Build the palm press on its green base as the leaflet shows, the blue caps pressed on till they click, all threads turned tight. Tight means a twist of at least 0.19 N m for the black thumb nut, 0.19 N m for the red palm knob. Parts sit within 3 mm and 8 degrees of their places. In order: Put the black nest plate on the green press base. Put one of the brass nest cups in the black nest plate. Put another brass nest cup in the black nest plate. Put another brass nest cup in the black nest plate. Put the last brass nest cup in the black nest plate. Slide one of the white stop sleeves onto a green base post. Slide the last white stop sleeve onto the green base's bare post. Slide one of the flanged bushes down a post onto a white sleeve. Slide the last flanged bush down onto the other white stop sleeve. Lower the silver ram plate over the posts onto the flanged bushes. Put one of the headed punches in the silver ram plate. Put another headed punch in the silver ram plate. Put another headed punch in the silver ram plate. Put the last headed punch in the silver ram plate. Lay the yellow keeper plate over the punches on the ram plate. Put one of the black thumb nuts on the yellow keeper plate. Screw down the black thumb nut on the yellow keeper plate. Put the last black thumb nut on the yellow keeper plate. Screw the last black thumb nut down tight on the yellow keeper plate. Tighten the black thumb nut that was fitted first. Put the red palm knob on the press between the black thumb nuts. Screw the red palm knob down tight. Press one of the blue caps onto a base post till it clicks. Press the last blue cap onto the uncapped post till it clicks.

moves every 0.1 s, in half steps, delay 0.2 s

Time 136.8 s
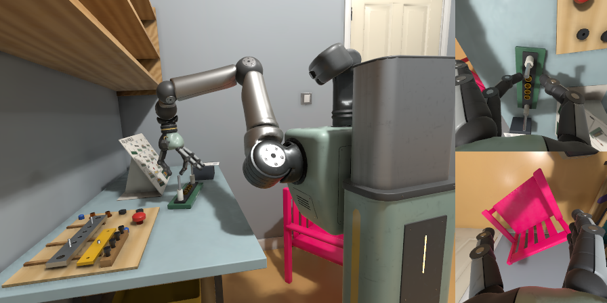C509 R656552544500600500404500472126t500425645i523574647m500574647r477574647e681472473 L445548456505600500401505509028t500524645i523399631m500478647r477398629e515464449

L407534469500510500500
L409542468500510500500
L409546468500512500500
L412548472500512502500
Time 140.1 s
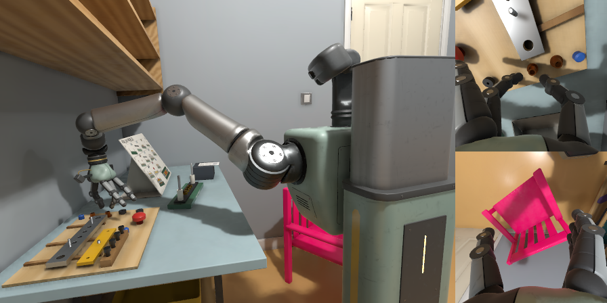C509 R656551544500600500404500472126t500425645i523574647m500574647r477574647e681472473 L389572439506600499405506532028t500524645i523399631m500478647r477398629e461487433

L502522498
L502518498500500502500
L502512500
hold
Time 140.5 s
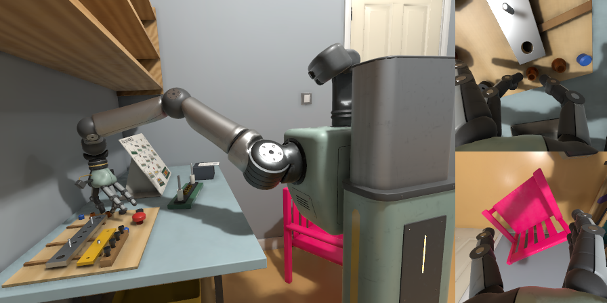C509 R656551544500600500404500472126t500425645i523574647m500574647r477574647e681472473 L389577439506600499405506532028t500524645i523399631m500478647r477398629e460489436

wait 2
Lt500497500i500498498m500504500
Lt500493500m500506500
Lt500490500
Lt500495500i500498498m500506500
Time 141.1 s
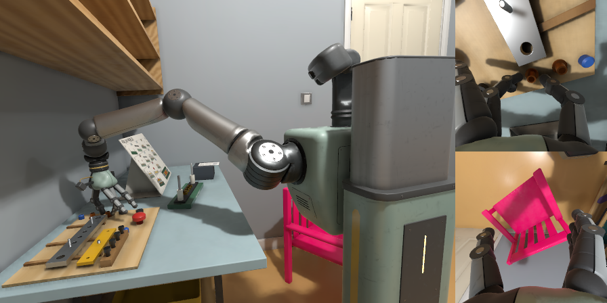C509 R656551544500600500404500472126t500425645i523574647m500574647r477574647e681472473 L389578439506600499405506532025t500523645i523399631m500480647r477398629e460489436

Lt500495500m500506500
Lt500498499i500498498m500504498r500500501
Lt500496499i500501500m500507497r500503503
Lt500496498i500503502r500506505
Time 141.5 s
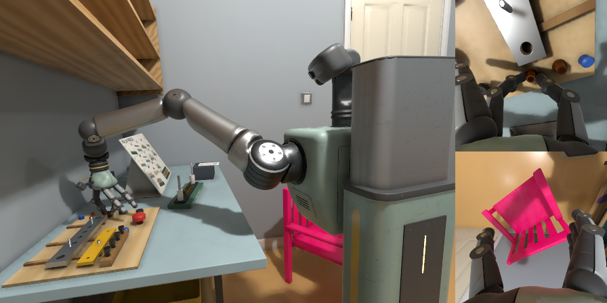C509 R656551544500600500404500472126t500425645i523574647m500574647r477574647e681472473 L389578439506600499405506532013t500516645i523400631m500486647r477398629e460489436

Lt500495499i500504503m500507498r500506505
Lt500495498m500506498r500506505
Li500499500r500506505
Lr500507505
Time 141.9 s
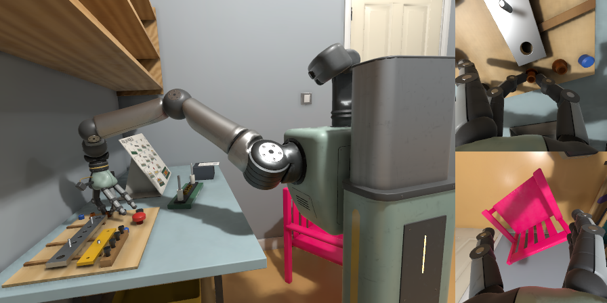C509 R656551544500600500404500472126t500425645i523574647m500574647r477574647e681472473 L389578439506600499405506532011t500515645i523407637m500487646r477403633e460489436

hold
L504490499t500496499i500501500r500502501
L509476502i500503502r500502501
L521460510i500504503r500503502
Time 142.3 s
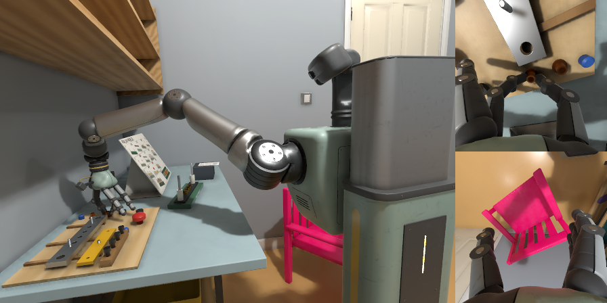C509 R656551544500600500404500472126t500425645i523574647m500574647r477574647e681472473 L389578439506600499405506532011t500515645i523406636m500486647r477410639e461489436

L532448518500498500500i500505503
L547438527498496500500
L563432536500494500500i500501501
L573432546500494500500i500502501
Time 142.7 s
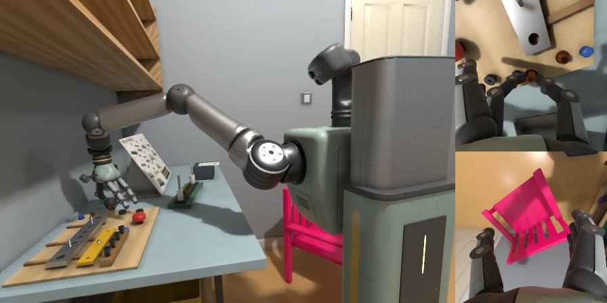C509 R656551544500600500404500472126t500425645i523574647m500574647r477574647e681472473 L394569442506600499405506531011t500515645i523411640m500486646r477412640e468482438

L578440549500494498500
L582448556500492498500i500500499
L582458560500492498500i500501500
L582464566500494500500
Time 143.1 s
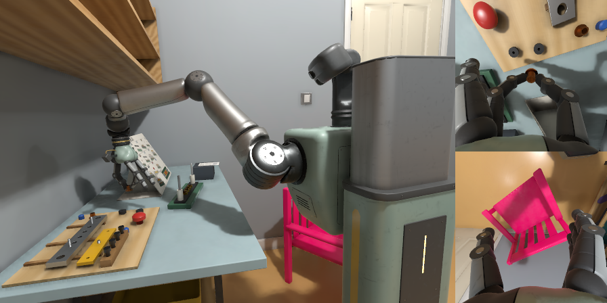C509 R656551544500600500404500472126t500425645i523574647m500574647r477574647e681472473 L410555453505600499404506526011t500515645i523414641m500486646r477413641e484472443

L579470573500494500500
L576476578500492498500
L570482581502492498500
L565488586502492500500e531490500
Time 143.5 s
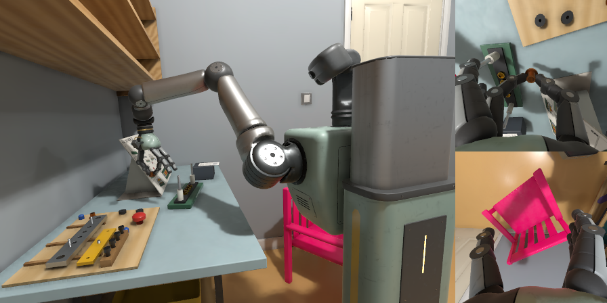C509 R656552544500600500404500472126t500425645i523574647m500574647r477574647e681472473 L428548468505600498402505521011t500515645i523414641m500486646r477413641e499467447

L560492589502492500500e519496502
L555492593502492500500e506502507
L549496596500492500500e494508511
L542500591500494500500
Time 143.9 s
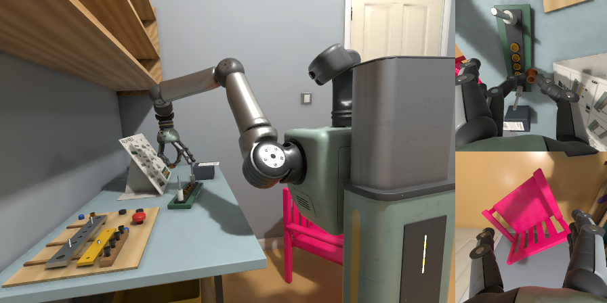C509 R656551544500600500404500472126t500425645i523574647m500574647r477574647e681472473 L442546488505600499401506514011t500515645i523414641m500486646r477413641e505466448

L536500582502494500500
L529498567502494500500e477522519
L522498557e478524521
L517500543502498500500e481518516
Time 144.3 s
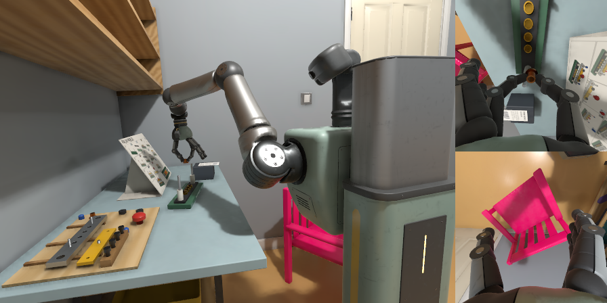C509 R656552544500600500404500472126t500425645i523574647m500574647r477574647e681472473 L451545507505600499401505509011t500515645i523414641m500486646r477413641e502469451

L514500528502498500500
L509500514
L503498505
hold
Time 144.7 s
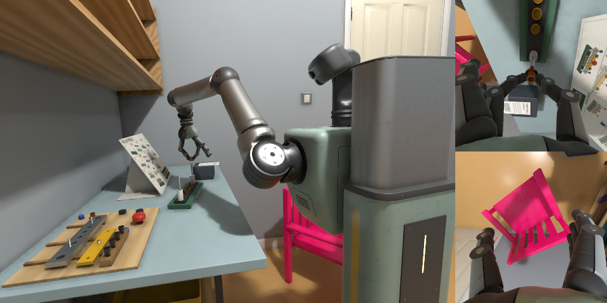C509 R656552544500600500404500472126t500425645i523574647m500574647r477574647e681472473 L455546516505600499400505507011t500515645i523414641m500486646r477413641e500471453

hold
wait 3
L497500497
hold
L499500496
